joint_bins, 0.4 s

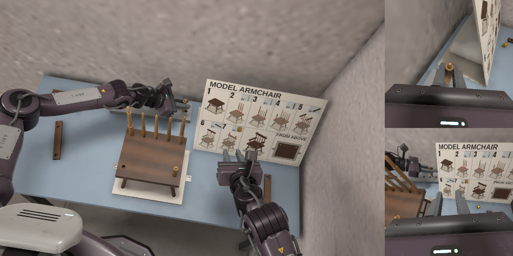R joints 99 88 -89 136 -46 -13 -71, 504 -217 315, 73 35 -59, 43 -90 0, 26. L joints 77 27 -103 67 -13 7 -99, 707 -1 121, 52 -66 -55, -79 -62 0, 14. Torso joints 668. Base. Camera 99 -167 1191, 44 9 -89, 39 -91 10

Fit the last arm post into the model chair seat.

129 128 129 128 127 129 129 61 137 138 122 154 128 116 137 1 127 128 128 128
